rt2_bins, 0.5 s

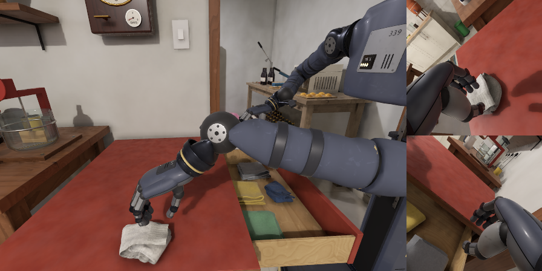R 404 -251 883, 34 4 -94, 93 13 34, 39, tips 15 20 124, 21 74 125, 4 74 125, -13 75 122, -27 77 109. L 718 231 873, 13 0 -99, -99 1 -13, 28, tips 15 -25 124, 21 -69 125, 4 -68 125, -12 -69 122, -27 -71 109. Base. Camera 625 548 1161, -1 -94 -35, -100 2 -3

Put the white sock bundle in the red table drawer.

0 128 128 128 128 128 128 149 128 128 128 128 128 128 128 128 128 128 128 128 128 128 128 149 136 96 129 143 127 180 128 128 128 128 128 128 128 128 128 128 128 128 128 128 128 128 128 128
